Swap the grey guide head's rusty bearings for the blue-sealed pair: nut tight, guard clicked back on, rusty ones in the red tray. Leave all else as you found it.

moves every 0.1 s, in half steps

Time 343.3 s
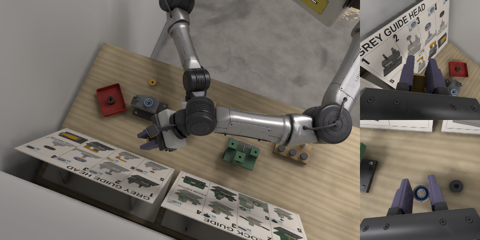C572 R513802338497564424400500504029e498775453 L476733310420556479475500597022e594722319

R471480514500504500500
R442458530500510500500e466478532
R421446543500514500500e457472541
R417444545500516500500e459472544
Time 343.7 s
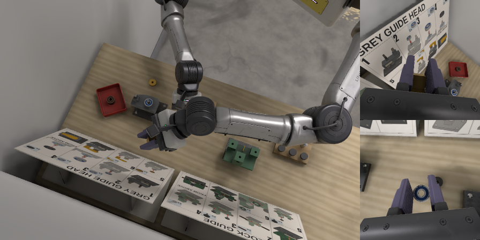C572 R502795344492564424401500510029e492771459 L476733310419556479475500597022e594722319

R417442545500518500500e461470544
R417442545500518500500e463466542
R415442543500516500500
R415446543500516500500
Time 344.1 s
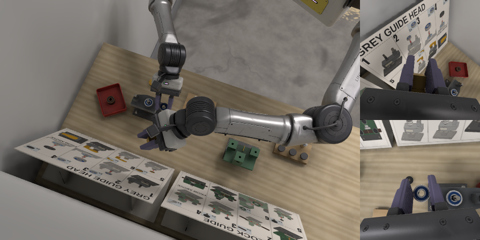C572 R484782353482564426403500523029e484764468 L476733310419556479475500597022e594722319

R430472538500516500500
R448500529500516500500
R473520514500510500500
R492524505500504500500
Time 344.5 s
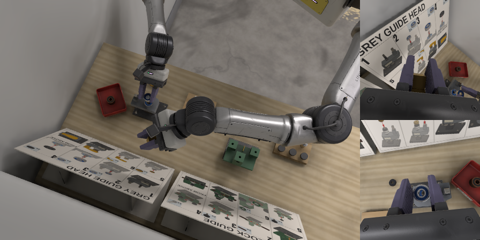C572 R473780360475564428405500533029e482762474 L476733310420556479475500597022e594722319

R498522500
R500516500
R500514500
R500516500
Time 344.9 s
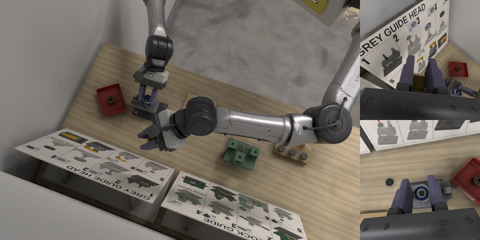C572 R472784360475564428406500533029e483764474 L476733310420556479475500597022e594722319

R500518500
R502518500
R502518500
R500518500
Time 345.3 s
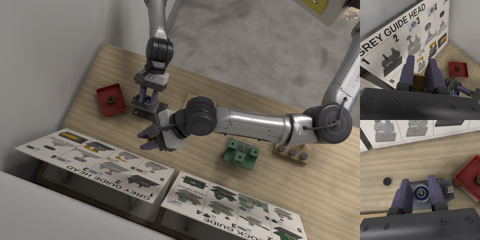C572 R472788359475564427406500533029e484765474 L476733310420556479475500597022e594722319

R500514502
hold
hold
R500502502500500500513
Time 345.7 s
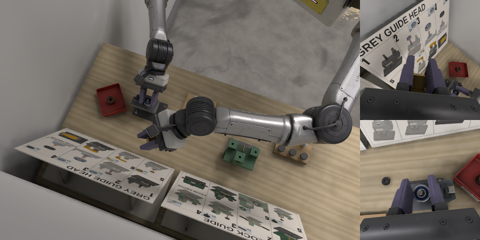C572 R472789359475564428406500533029e484766474 L476733310420556479475500597022e594722319

hold
hold
R500502500
hold
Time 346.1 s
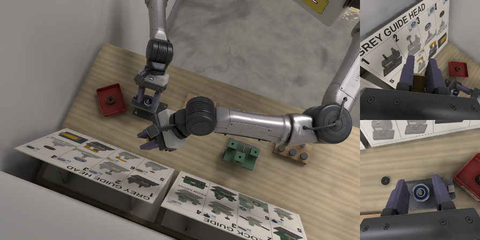C572 R472790360475564428406500533042e484766475 L476733310420556479475500597022e594722319

hold
R502488500500500500497
R502466498500498500500
R515460483500494500500
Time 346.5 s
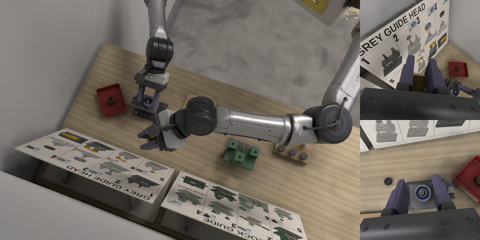C572 R473785359475564427405500532042e484765474 L476733310420556479475500597022e594722319

R539474460500490500500e496490462
R558498443500488500500
R564514438500488500500
R564526438500488500500
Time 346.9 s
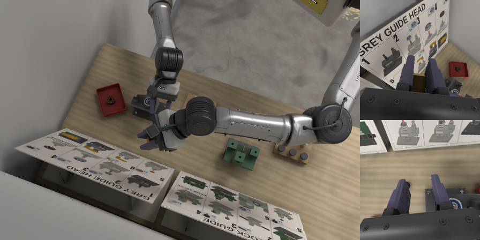C572 R485786347482564426403500524039e485765464 L476733310420556479475500597022e594722319

R562532440500488500500
R551544449500486500500
R536556466500488500500
R519550483500492500500
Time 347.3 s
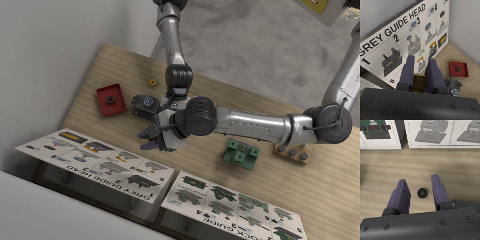C572 R495796338489564424401500515039e492769454 L476733310420556479475500597022e594722319

R508526495
hold
hold
hold
R500518502
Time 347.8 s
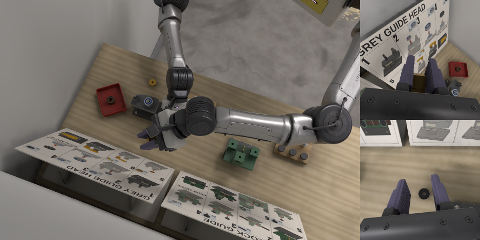C572 R495798337489564424401500514039e493770454 L476733310420556479475500597022e594722319

R500536500
R500540500
R500534498
R500530498
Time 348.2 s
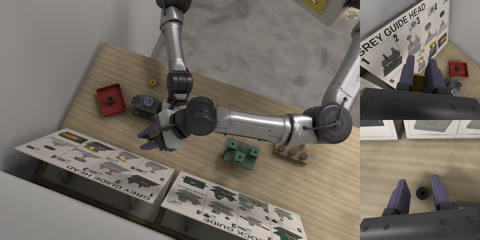C572 R495805337489564424401500514039e495773454 L476733310420556479475500597022e594722319

R502524500
R502514502
hold
R498500500
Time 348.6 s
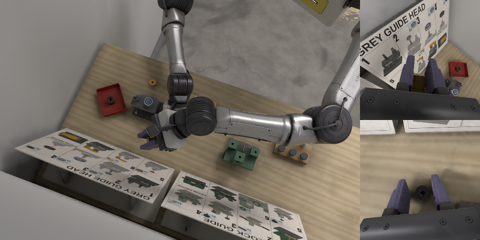C572 R496809337489564424401500514039e497774454 L476733310420556479475500597022e594722319

R498498500500500500461
Re494494500
hold
hold
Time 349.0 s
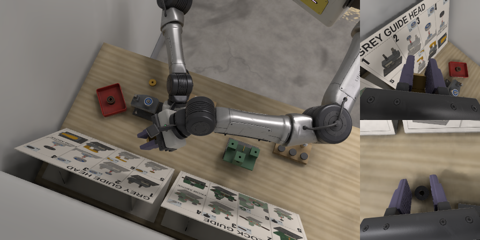C572 R495808337489564424401500514030e496773454 L476733310420556479475500597022e594722319

hold
hold
R500498500
R500488500
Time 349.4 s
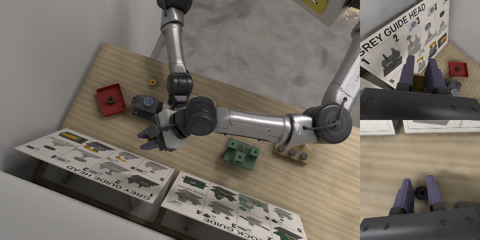C572 R495808337489564424401500514025e496773454 L476733310420556479475500597022e594722319

R500476500
R500470498
R500472498
R500482500
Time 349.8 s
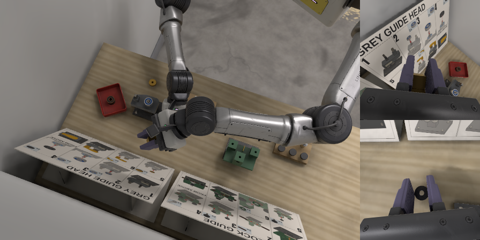C572 R495802337489564424401500514025e494771454 L476733310420556479475500597022e594722319

hold
hold
hold
R483480515500504500500
R466458534500508500500
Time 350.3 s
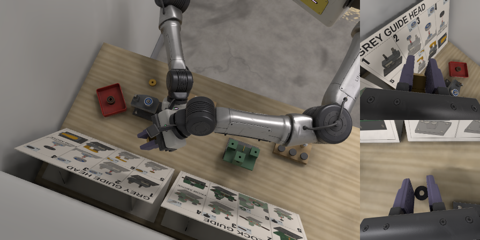C572 R495802337489564424401500514025e493771455 L476733310420556479475500597022e594722319

R453446547500510500500
R451440549500510500500
R451438547500510500500
R449438547500510500500e465468542
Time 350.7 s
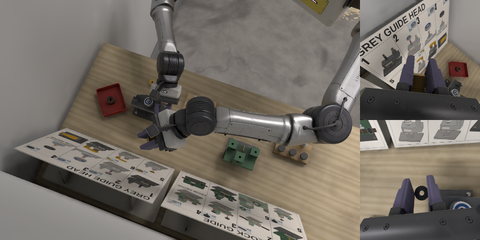C572 R485789347483564425402500522025e486767464 L476733310420556479475500597022e594722319

R449440549500512500500e465466542
R451446549500512500500
R464478536500510500500
R477512523500508500500
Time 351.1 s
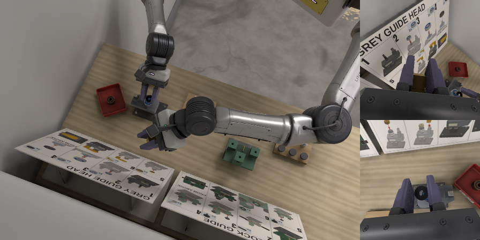C572 R474777358477564427405500530025e481761473 L476733310419556479475500597022e594722319

R489526509500506500500
R496522504
R500518500
R500516500
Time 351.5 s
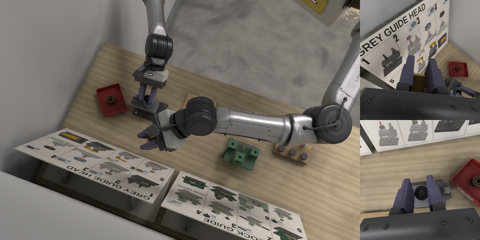C572 R472782360475564428406500533025e482763474 L476733310420556479475500597022e594722319

R500516500
R500516500
R500518500
R500516500
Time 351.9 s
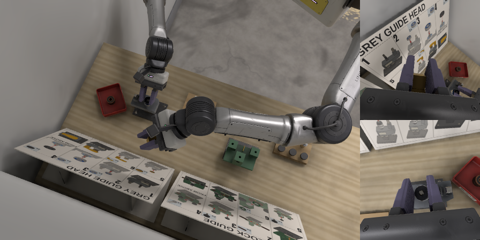C572 R472785360475564427406500533025e483764474 L476733310420556479475500597022e594722319

R500510500
hold
hold
R500504500500500500514
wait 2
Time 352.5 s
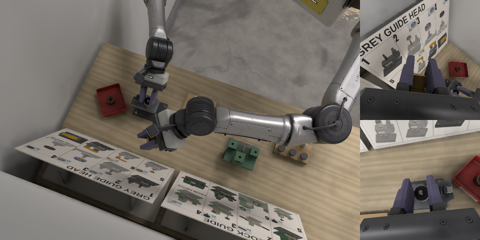C572 R472787360475564427406500533025e483765475 L476733310420556479475500597022e594722319

hold
hold
hold
R502488502504502498500
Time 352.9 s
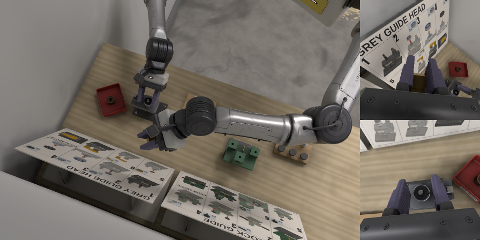C572 R472787360475564427406500533039e483765475 L476733310420556479475500597022e594722319

R502470504512506493500
R499468510521510487500
R499482522527512486500
R502504534529514484500
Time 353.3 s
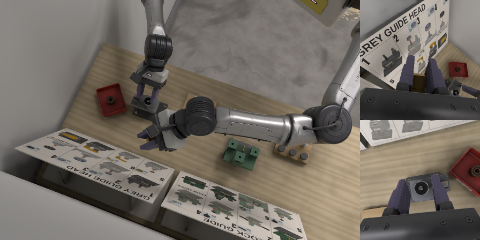C572 R472782362476575439408502539039e481761471 L476733310419556479475500597022e594722319

R503520544529516482500
R503530548531516482500
R503532550531514482500
R503532550531514482500
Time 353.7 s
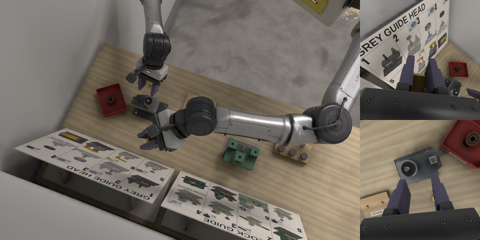C572 R473788372481590460414504550039e480759472 L476733310420556479475500597022e594722319

R503532550531514482500
R505532550531516482500
R505532550529516482500
R503534544529514482500
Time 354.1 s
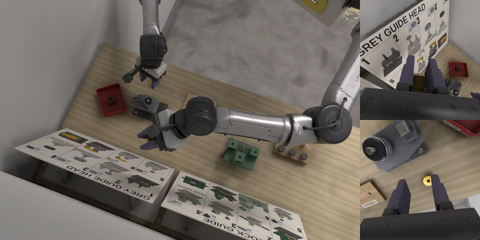C572 R474795383491598483420503561039e480759472 L476733310420556479475500597022e594722319

R504538536531514482500
R503532522525512486500
hold
hold
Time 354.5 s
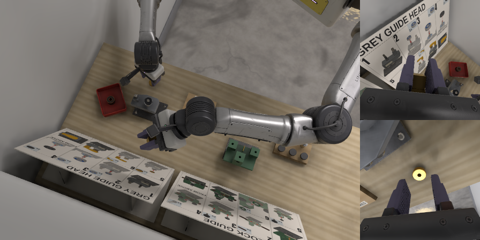C572 R474801389500600500426500567039e481760470 L476733310420556479475500597022e594722319

hold
hold
R502520500
R504540500
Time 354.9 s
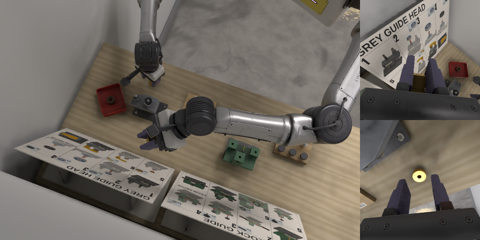C572 R475804389500600500426500567039e481761470 L476733310420556479475500597022e594722319

R504542500
R500532500
R498526500
R500524500
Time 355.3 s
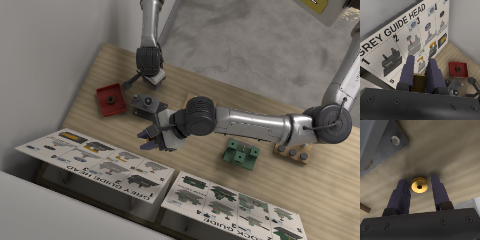C572 R475811389500600500426500567039e483763470 L476733310420556479475500597022e594722319

R502514500
hold
hold
R500500500500500500461
hold
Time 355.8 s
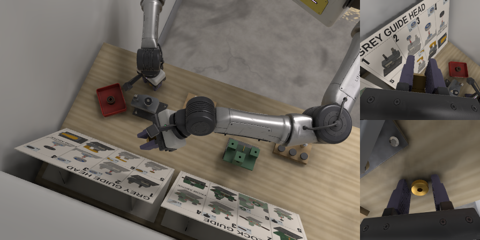C572 R475812389500600500425500567038e483764470 L476733310420556479475500597022e594722319

hold
hold
hold
hold
R500494500
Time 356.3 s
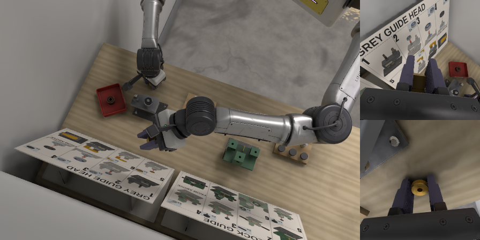C572 R475812389500600500425500567027e483764470 L476733310420556479475500597022e594722319

R500482500
R498472500
R498468500
R498476500
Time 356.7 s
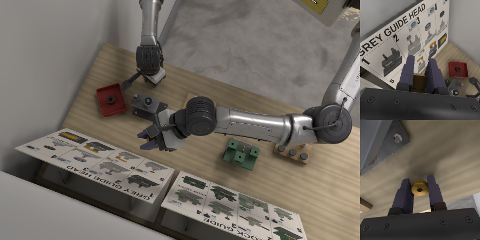C572 R475807389500600500426500567027e482762470 L476733310420556479475500597022e594722319

R500488500
hold
hold
hold
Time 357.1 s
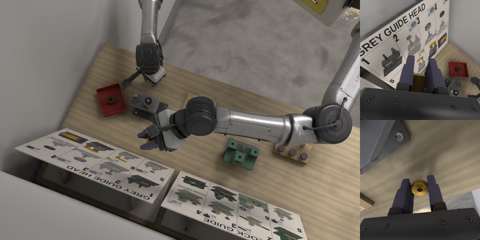C572 R475805389500600500425500567027e481762470 L476733310420556479475500597022e594722319

R499464490500498500500
R498430476500494500500
R495416452500492500500
R496424432502492500500
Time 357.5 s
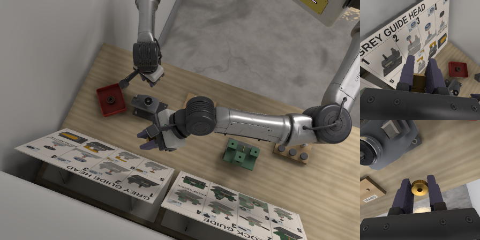C572 R474792382500600500423500563027e479757465 L476733310419556479475500597022e594722319

R497432420500492500500
R495442416500492500500
R495468428500494500500
R497496444500494500500
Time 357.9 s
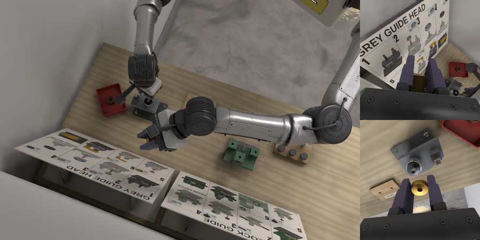C572 R473782365500600500419500559027e481749447 L476733310420556479475500597022e594722319

R500518470
R501524490
R498522500
R500516502
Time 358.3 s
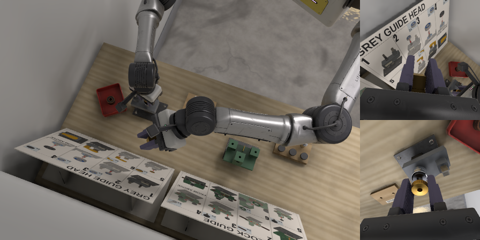C572 R473786363500600500419500558027e483749443 L476733310420556479475500597022e594722319

R500514500
R500512500
R500508502500498500500
R500504502
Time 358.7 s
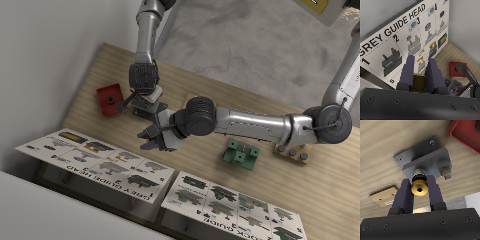C572 R473788362500600500418500558027e483750443 L476733310420556479475500597022e594722319

R500504502500500500500
hold
R500504502500506500500
R500504502500540500500
R500504500500576500500
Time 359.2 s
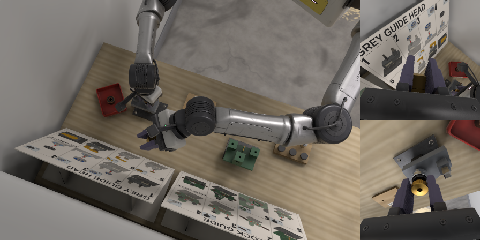C572 R473788362500600500426500567027e484750443 L476733310420556479475500597022e594722319

R498504500500594500500
R498504500500596500500
R498504502500598500500e518524495
R498504502500598500500e508512499
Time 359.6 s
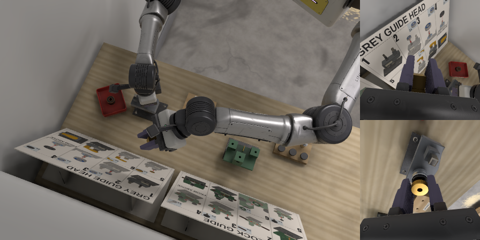C572 R474788362500600500487500599027e487754442 L476733310420556479475500597022e594722319

R498504502500596500500
R498504502500596500500e502504502
R498504502500598500500e500502502
R498504502500598500500
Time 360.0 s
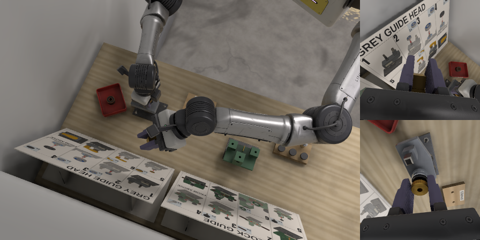C572 R474788362500600500555500583027e487755442 L476733310420556479475500597022e594722319

R498504502500596500500
R498504504500596500500
R500504504500598500500
R500504504500592500510
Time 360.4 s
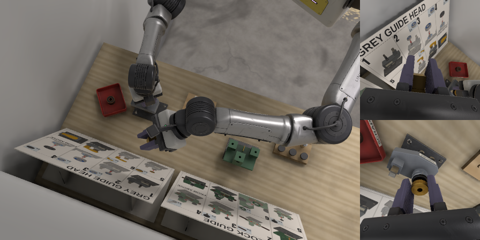C572 R473788362500600500596500526027e490758440 L476733310420556479475500597022e594722319

R500504504500558500508
hold
hold
R500500500500494500500
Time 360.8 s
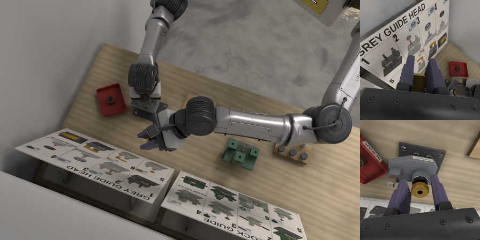C572 R473789363500600500600500501036e491760440 L476733310420556479475500597022e594722319

R500498498500456500500
R500500500500414500500
R498500502500396500500
R498500500500394500500
